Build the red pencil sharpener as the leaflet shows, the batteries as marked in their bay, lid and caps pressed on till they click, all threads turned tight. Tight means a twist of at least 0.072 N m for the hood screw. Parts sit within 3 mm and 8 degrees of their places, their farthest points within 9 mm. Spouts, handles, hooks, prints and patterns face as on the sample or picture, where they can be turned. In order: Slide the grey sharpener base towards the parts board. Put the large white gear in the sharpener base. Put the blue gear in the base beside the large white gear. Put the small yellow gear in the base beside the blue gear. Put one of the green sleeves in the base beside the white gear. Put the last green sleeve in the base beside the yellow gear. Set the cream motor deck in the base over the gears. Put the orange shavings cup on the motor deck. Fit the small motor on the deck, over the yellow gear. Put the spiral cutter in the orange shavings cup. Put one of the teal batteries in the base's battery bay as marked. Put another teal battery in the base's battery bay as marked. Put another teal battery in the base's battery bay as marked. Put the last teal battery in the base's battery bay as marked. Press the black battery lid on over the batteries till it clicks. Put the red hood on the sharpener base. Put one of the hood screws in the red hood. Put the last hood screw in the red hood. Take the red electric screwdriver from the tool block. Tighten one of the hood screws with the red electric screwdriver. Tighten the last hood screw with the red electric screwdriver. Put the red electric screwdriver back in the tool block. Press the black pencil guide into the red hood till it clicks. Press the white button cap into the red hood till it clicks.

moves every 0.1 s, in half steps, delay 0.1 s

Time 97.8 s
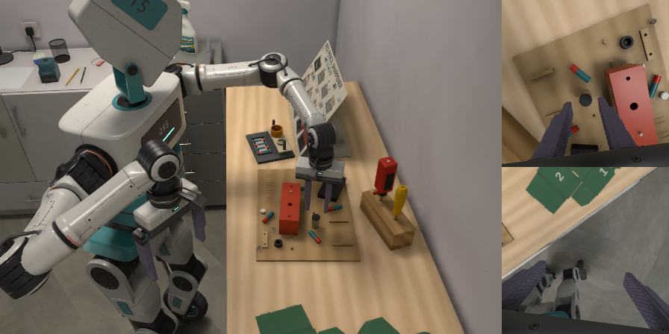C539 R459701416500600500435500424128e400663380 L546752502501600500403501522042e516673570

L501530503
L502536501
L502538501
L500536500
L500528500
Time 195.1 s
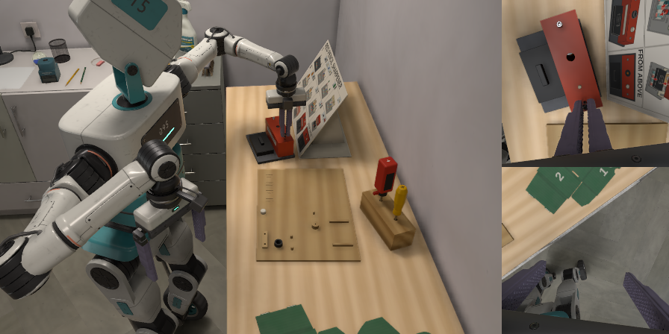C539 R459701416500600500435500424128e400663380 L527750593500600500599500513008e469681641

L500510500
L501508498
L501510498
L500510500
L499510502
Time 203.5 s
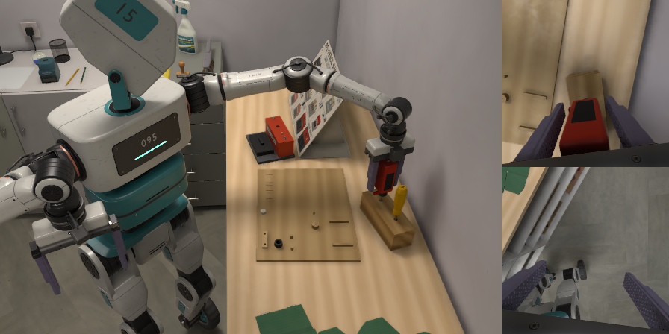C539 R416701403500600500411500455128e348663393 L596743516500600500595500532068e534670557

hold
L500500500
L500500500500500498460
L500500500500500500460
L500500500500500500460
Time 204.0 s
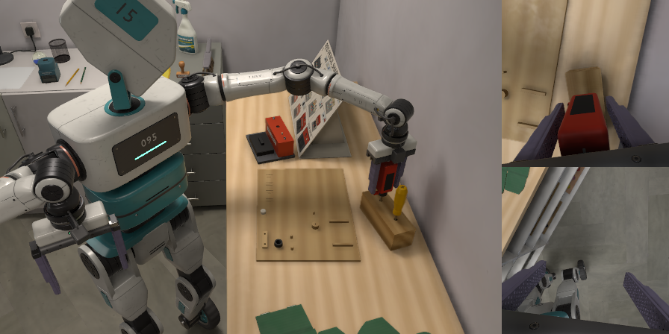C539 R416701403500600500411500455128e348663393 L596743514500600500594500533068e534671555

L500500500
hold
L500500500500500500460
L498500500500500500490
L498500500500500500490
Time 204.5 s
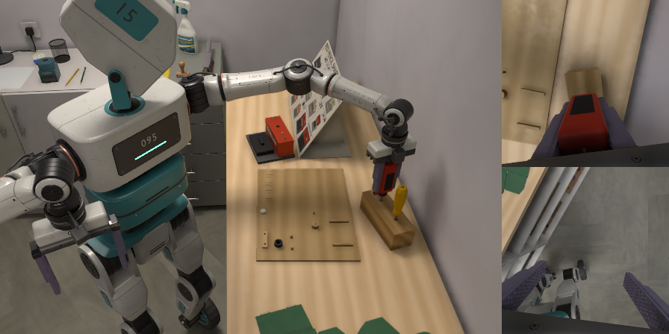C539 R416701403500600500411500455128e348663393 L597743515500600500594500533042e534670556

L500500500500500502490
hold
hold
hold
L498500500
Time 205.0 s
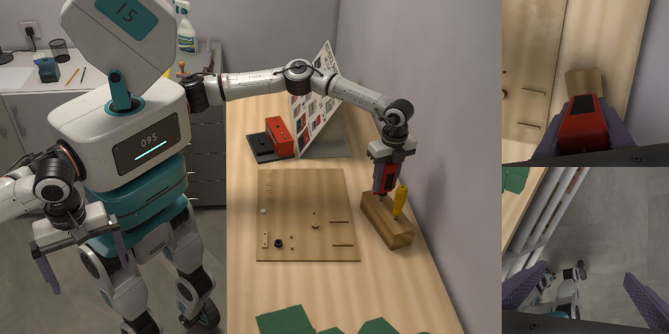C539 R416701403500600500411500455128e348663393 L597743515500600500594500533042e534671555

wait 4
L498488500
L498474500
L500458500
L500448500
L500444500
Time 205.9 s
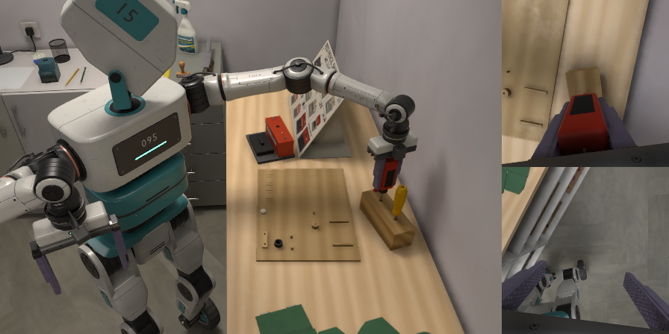C539 R416701403500600500411500455128e348663393 L596737515499600500594501533042e533668555

L500442500
L498442500
L496442499e491470494
L483432505
L466420510
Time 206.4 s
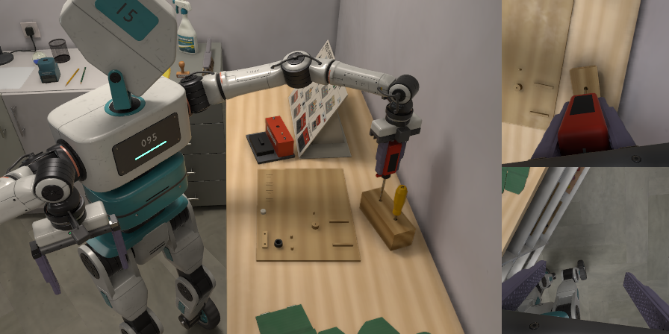C539 R416701403500600500411500455128e348663393 L596724515500600500594500533042e532662553

L448418515
L436424519
L431438520
L436452519
L451470513
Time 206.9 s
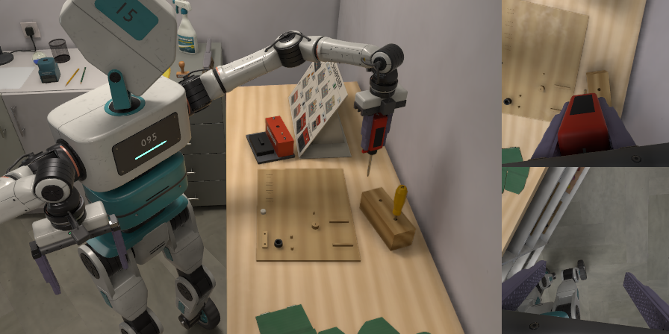C539 R416701403500600500411500455128e348663393 L581703519500600500594499533042e527653571

L468482506
L485492503
L496496501500500500500
hold
hold
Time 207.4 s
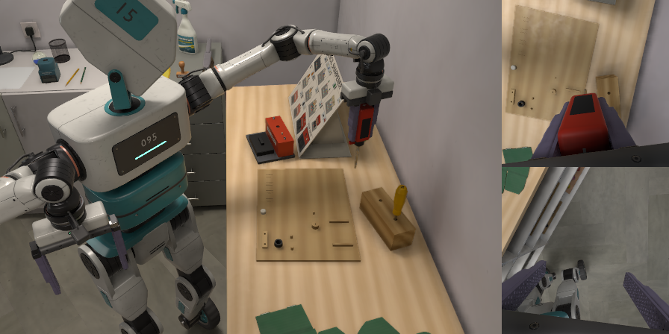C539 R416701403500600500411500455128e348663393 L575700521500600500594500533042e526653574

B500500503
B500500513
B500500526
R502500502 B500500539
L499498504 B500500551
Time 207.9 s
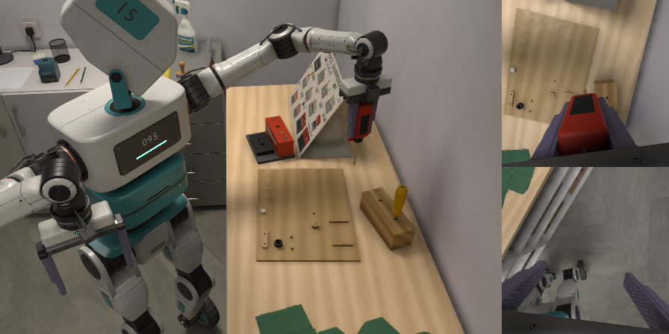C539 R422701404500600500413500451128e356663389 L574700529500600500592500538042e522653582

R502500500 B500500561
L499498502 B500500568
L499498502 B500500572
B500500575
B500500574
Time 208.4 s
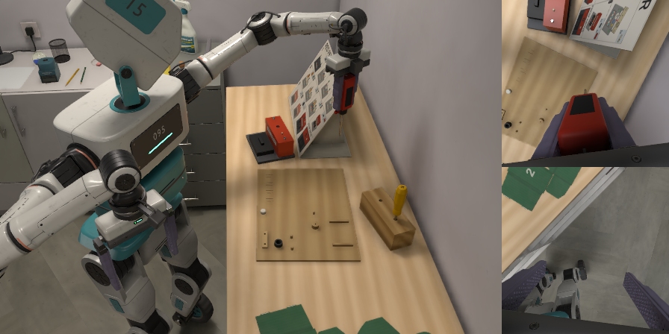C539 R450701411500600500428500431128e391663381 L566700570500600500580500560042e501653610

B500500571
B500500565
B500500558
B500500548
L500498497 B500500535
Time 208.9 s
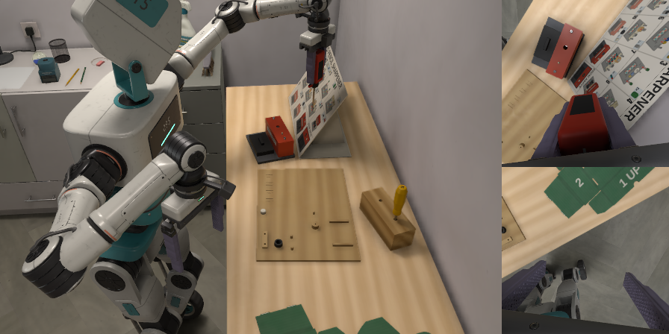C539 R474701425500600500447500415128e423663381 L548700608500600500563500578042e476653629

R499500499 B500500522
L501498496
R497500497 L501496496
hold
hold
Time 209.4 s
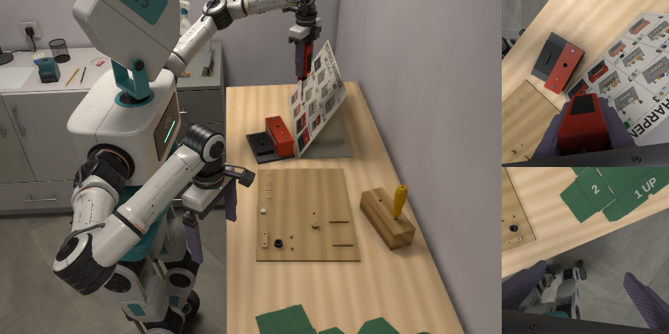C539 R479701429500600500452500412128e428663381 L543700615500600500559500581042e472653631

hold
L490500504500504500500
L482504507500508500500
L467508513500514500500
L458514517500522500500
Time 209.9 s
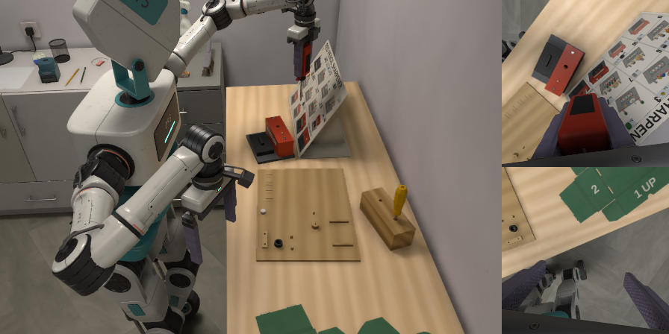C539 R479701428500600500452500412128e428663381 L540701616500600500562500578042e469655634

L451520521499528501500
L449522523499532501500
L451526521500534500500
L453528518500534500500
L456534518499534501500
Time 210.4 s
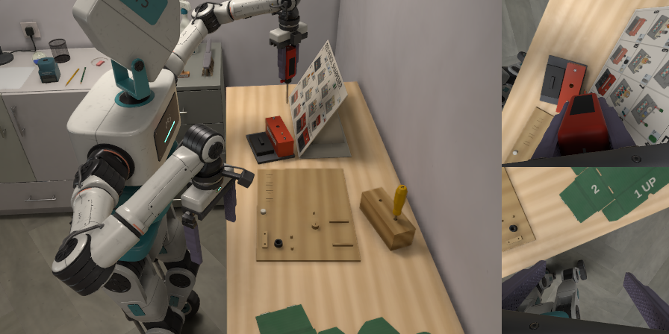C539 R479701428500600500452500412128e428663381 L527707622500600500582500558042e457664644

L460538517499534501500
L467544513501532501500
L477544509501526501500
L487536504500518500500
L494524503500510500500
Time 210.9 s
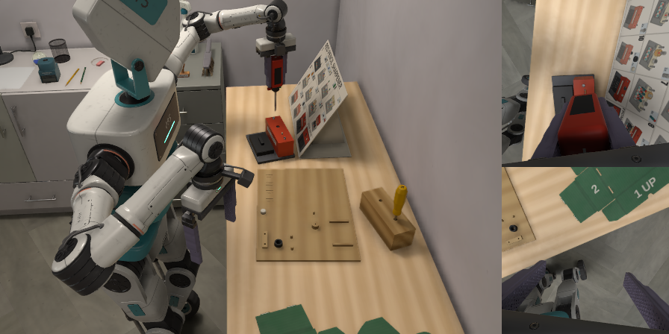C539 R479701428500600500452500412128e428663381 L518719625500600500595500532042e450673648

L497510500
hold
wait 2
L500498500
L500500500
L500510500
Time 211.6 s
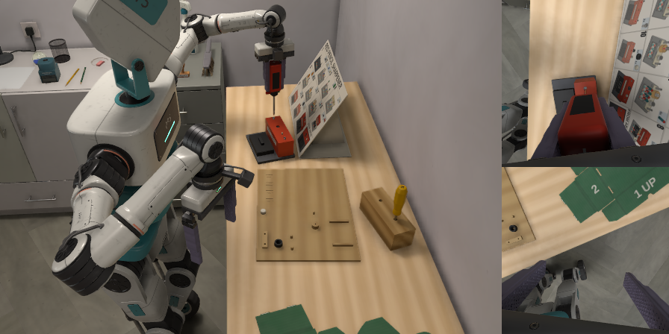C539 R479701428500600500452500412128e428663381 L518721625500600500595500530042e449674648

L500522500
L500522500
L500514500
L500514500
hold
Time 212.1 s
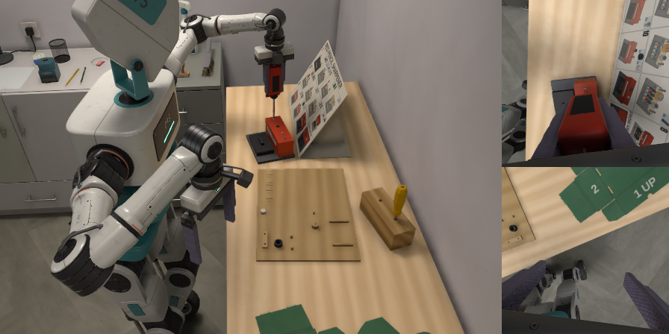C539 R478701428500600500452500412128e428663381 L518724625500600501595500530042e449674649

L501512501
hold
hold
hold
L500510500
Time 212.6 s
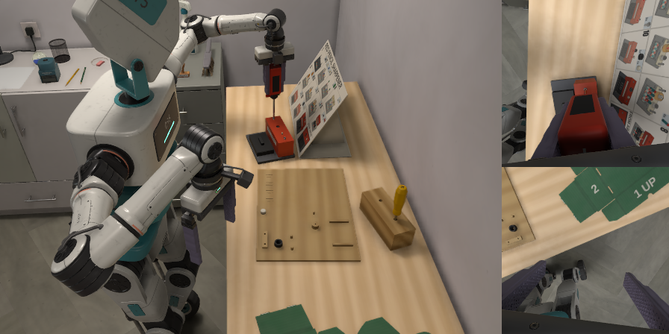C539 R478701428500600500452500412128e428663381 L518724625500600501595500530042e449674649

hold
hold
hold
L501510501
hold
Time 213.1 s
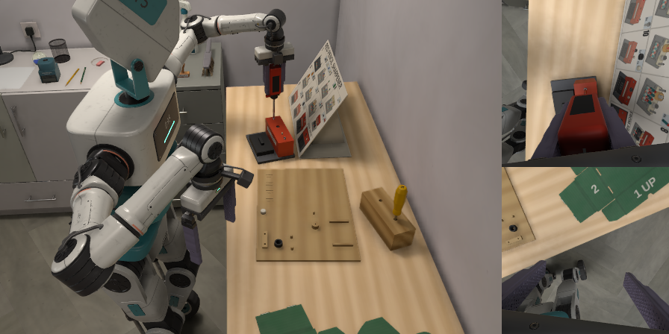C539 R478701428500600500452500412128e428663381 L518724625500600501595500530042e449674649

hold
L500510500
L500512500
hold
hold
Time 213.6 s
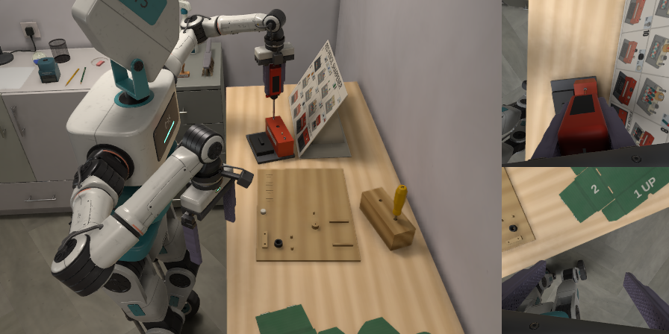C539 R478701428500600500452500412128e428663381 L518725625500600501595500530042e449674649

L501510501
hold
hold
L500512500
hold
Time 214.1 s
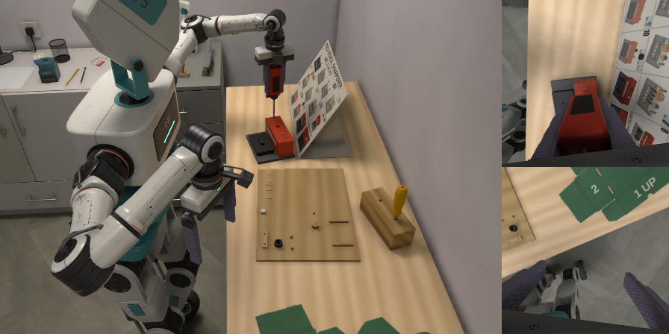C539 R478701428500600500452500412128e428663381 L518725625500600501595500530042e449674649

hold
hold
hold
hold
L501512501
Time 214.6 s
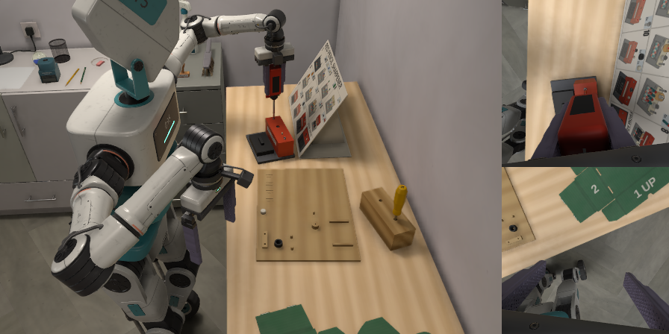C539 R478701428500600500452500412128e428663381 L518725625500600501595500530042e449674649

hold
hold
L500512500
hold
hold
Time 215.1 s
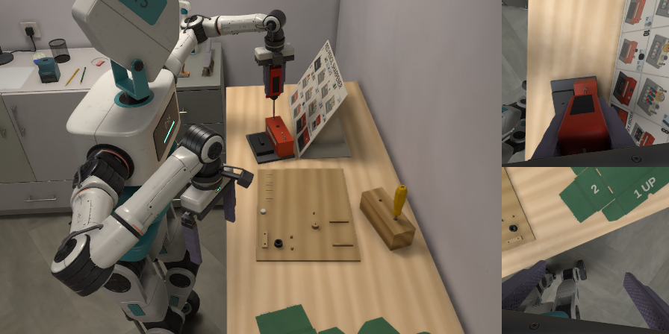C539 R478701428500600500452500412128e428663381 L518725625500600501595500530042e449674649

L501512501
hold
hold
L500512500
hold
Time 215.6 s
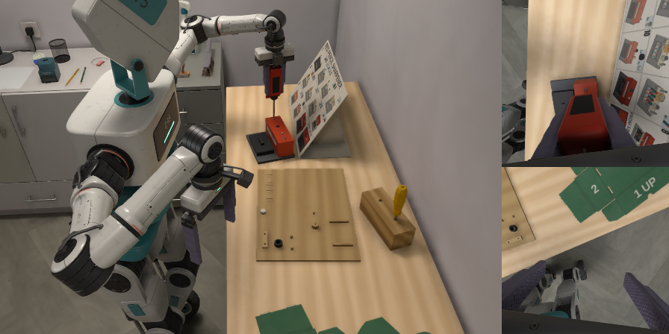C539 R478701428500600500452500412128e428663381 L518725625500600501595500530042e449674649

hold
hold
hold
hold
hold
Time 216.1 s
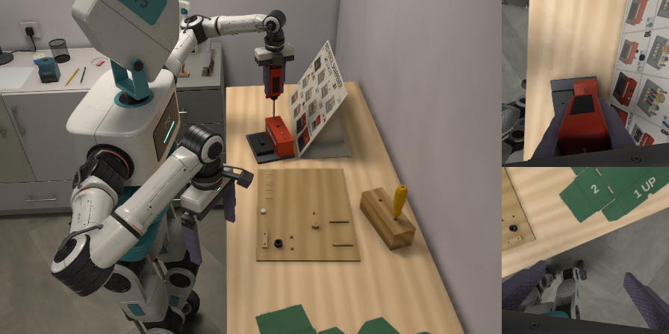C539 R478701428500600500452500412128e428663381 L518725625500600501595500532042e449675649

hold
L500514500
hold
L501512501
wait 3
L500496500
L500480500
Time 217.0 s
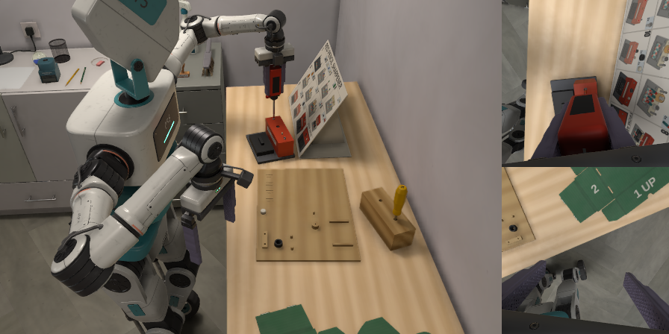C539 R478701428500600500452500412128e428663381 L518725625500600500595500531042e449675649

L500466500
L500452497
L504446484
L510450467
L516474442500502500500
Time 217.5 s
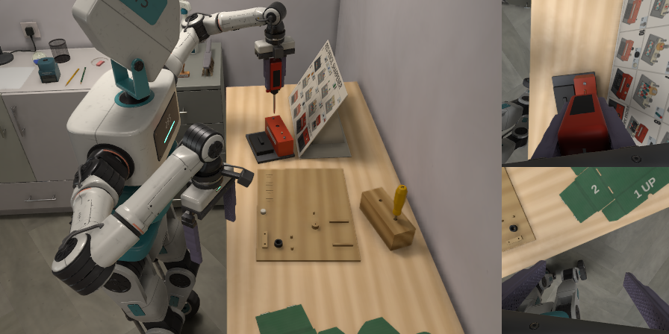C539 R478701428500600500452500412128e428663381 L519717623500600500595500530042e450673648

L521490419
L523498407
L524506405e545466472
L521514417499502499500e538468473
L518520434
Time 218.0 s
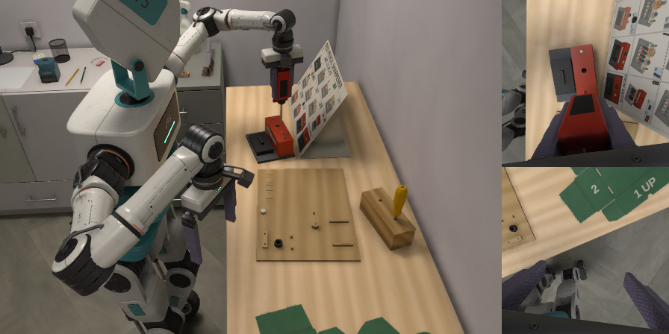C539 R479701428500600500452500412128e428663381 L525717599500600500596500529042e464662641

L511520458
L504518479
L501510493
hold
hold
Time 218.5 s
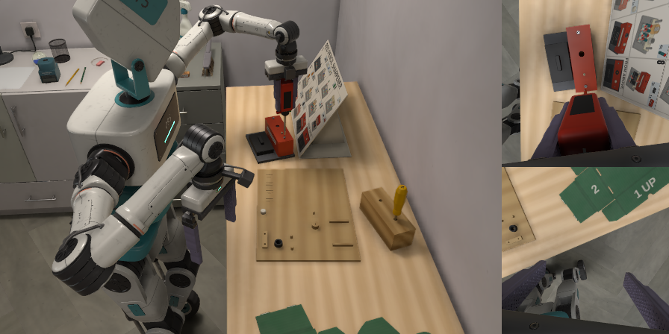C539 R479701428500600500452500412128e428663381 L526721593500600499596500528042e467662638

hold
L500500503
L501504507
hold
L500500503
hold
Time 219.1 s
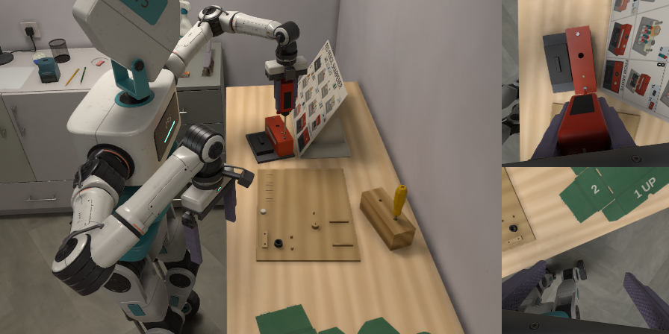C539 R479701428500600500452500412128e428663381 L527722594500600499596500528042e466662639

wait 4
L499496499
hold
L499498499
hold
hold
L500504500
L500514500
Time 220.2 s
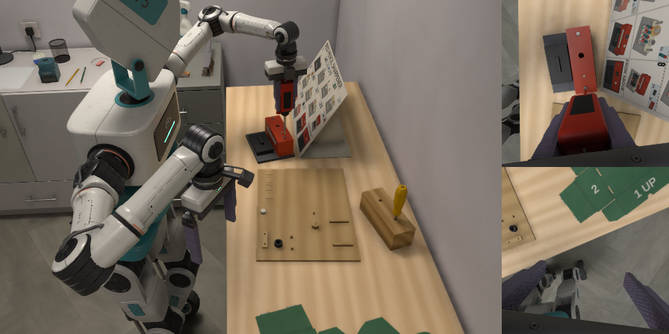C539 R479701428500600500452500412128e428663381 L526722594500600499596500528042e466662639

L500520500
L500518500
L500516497
hold
L501514499
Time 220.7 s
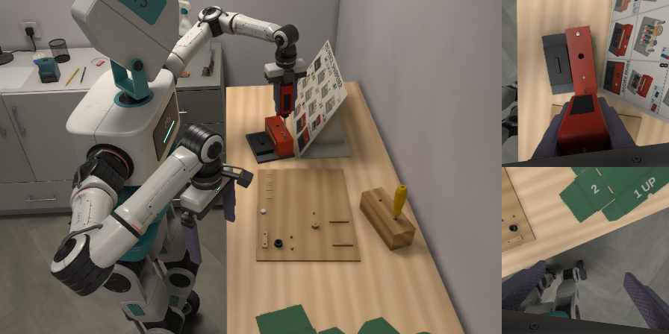C539 R478701428500600500452500412128e428663381 L526724594501600501596499528042e467663639

L500512500
hold
hold
L501510499
hold
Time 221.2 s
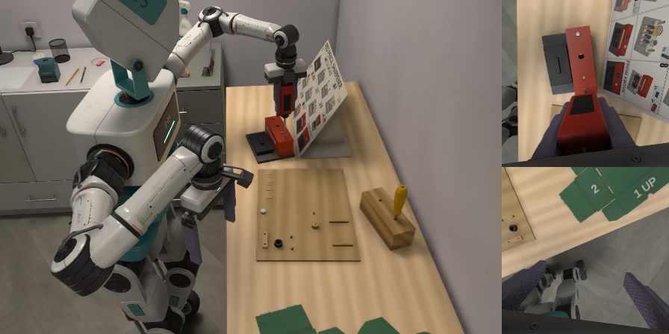C539 R478701428500600500452500412128e428663381 L526724594501600501596499528042e467663639

hold
L500512497
hold
hold
hold
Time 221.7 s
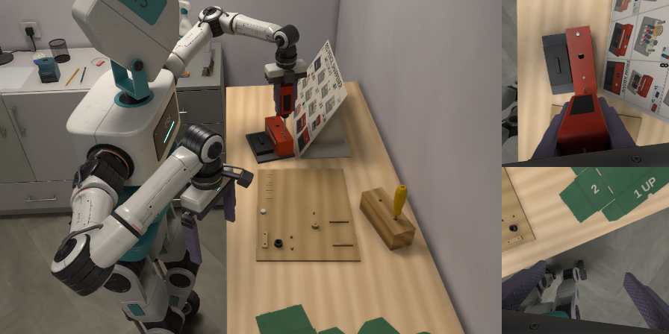C539 R478701428500600500452500412128e428663381 L526724594500600501596499528042e467663639

hold
hold
hold
hold
L500512500
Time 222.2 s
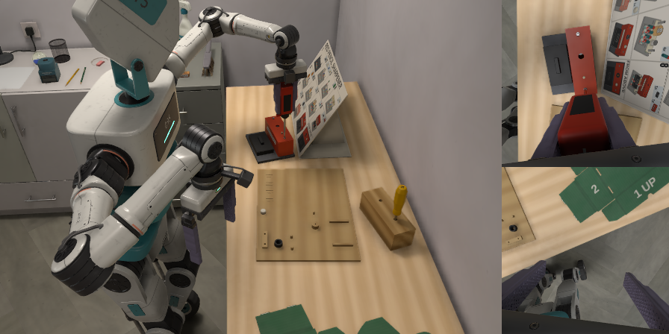C539 R478701428500600500452500412128e428663381 L526724594500600501596499528042e467663639

hold
hold
hold
hold
L500512497
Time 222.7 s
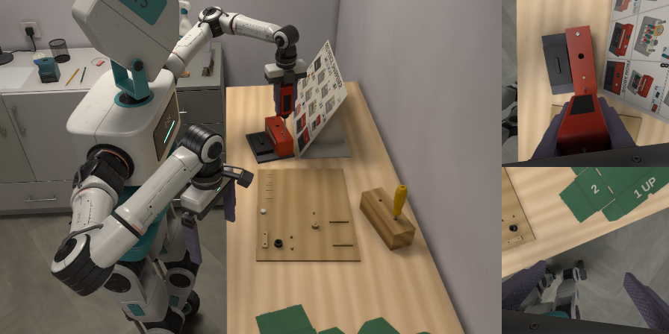C539 R478701428500600500452500412128e428663381 L526725594500600501596499528042e467663639

hold
hold
L501512499
hold
hold
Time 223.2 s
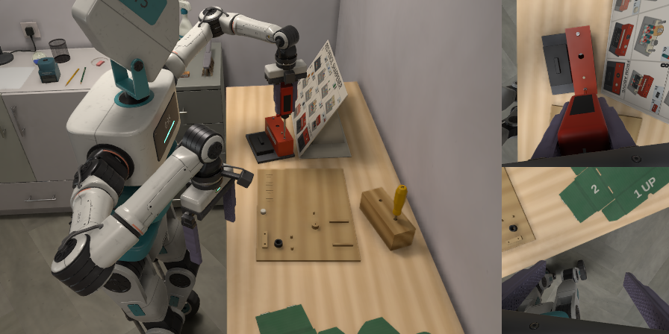C539 R478701428500600500452500412128e428663381 L526725594500600501596499528042e467663639

hold
L500512500
hold
hold
L500512497
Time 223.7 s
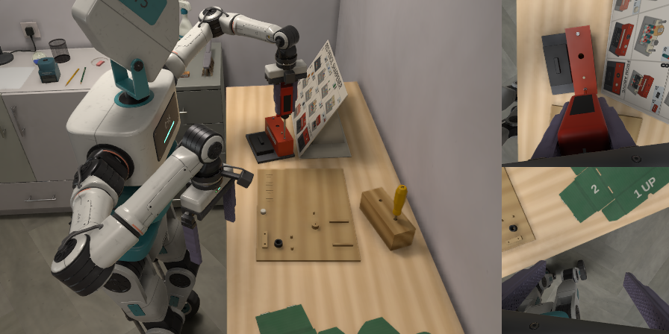C539 R478701428500600500452500412128e428663381 L526725594500600501596499528042e467663639

hold
hold
hold
hold
hold
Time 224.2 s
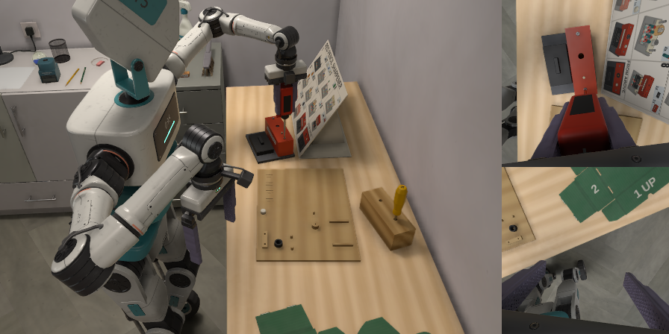C539 R478701428500600500452500412128e428663381 L526725594500600501596499529042e467663639

L501512499
hold
hold
hold
L500510497
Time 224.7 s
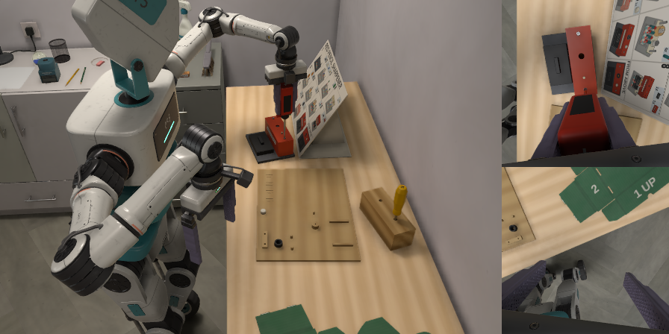C539 R478701428500600500452500412128e428663381 L526725594500600501595500530042e467663639

hold
hold
hold
L500512497
hold
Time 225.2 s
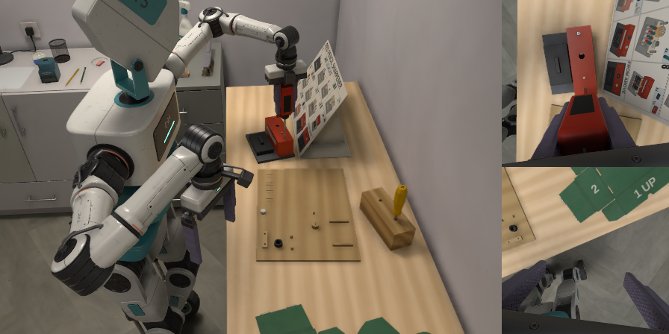C539 R478701428500600500452500412128e428663381 L526725594500600501595499530042e467663639

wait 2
L500496500
L500478500
L500460500
L503444500
L516446516
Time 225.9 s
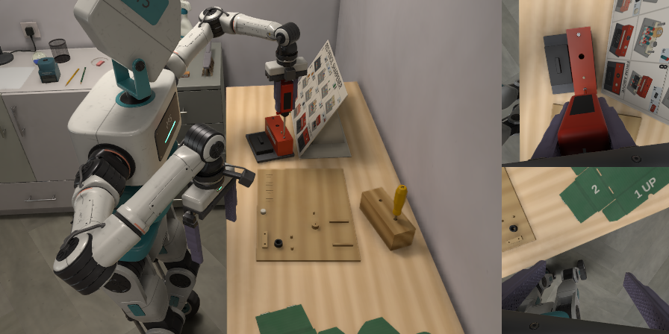C539 R479701428500600500452500412128e428663381 L527719594500600499596500528042e467662639

L528468540500500500500
L535488549
L534500545
L525504534500500500500
L516504521
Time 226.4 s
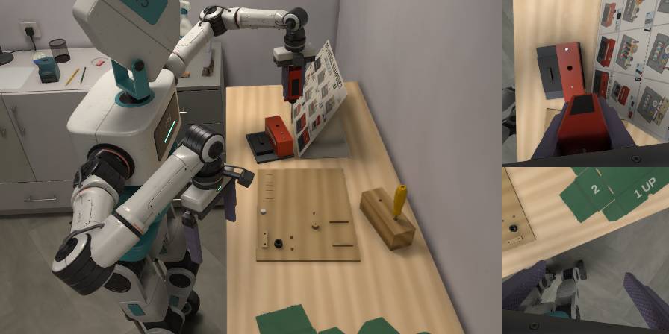C539 R479701428500600500452500412128e428663381 L535716605500600498596501528042e468662638

L507502510
hold
hold
hold
hold
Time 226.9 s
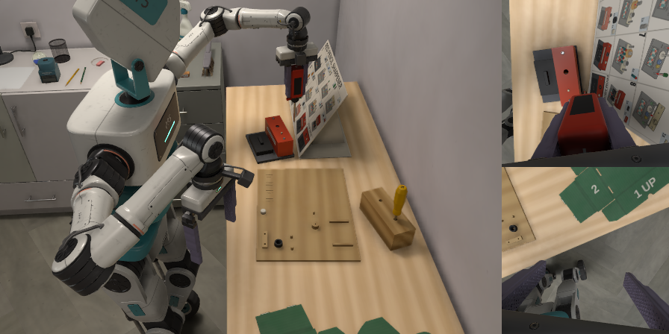C539 R479701428500600500452500412128e428663381 L536716606500600498596500528042e468662638

B500500497
B500500487
B500500474
B500500461
R497500497 L501498496 B500500450
R497500497 B500500440
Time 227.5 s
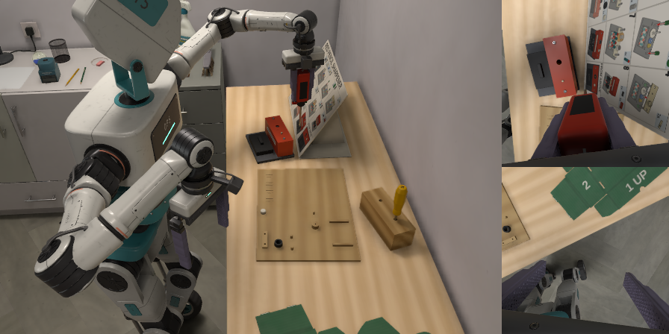C539 R470701422500600500444500417128e413663380 L543716594500600498598501519042e481662630

B500500433
B500500428
B500500426
B500500426
L500496500 B500500429
